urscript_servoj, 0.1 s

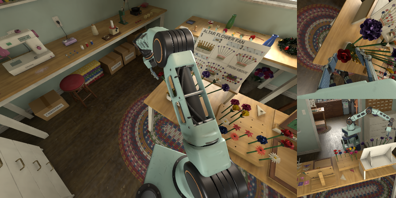R joints -36 55 2 64 -32 72 23, 591 258 227, 20 -46 -87, 43 -76 50, 70. Torso joints 442. Base. Camera -12 158 787, 54 18 -82, 32 -95 0
servoj([-0.6330, 0.9664, 0.0360, 1.1226, -0.5670, 1.2492, 0.3940])
rq_move(125)
set_torso([0.442])
set_base([0.000, 0.000, 0.0000])

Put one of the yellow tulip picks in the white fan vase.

servoj([-0.6362, 0.9669, 0.0376, 1.1061, -0.5644, 1.2646, 0.3889])
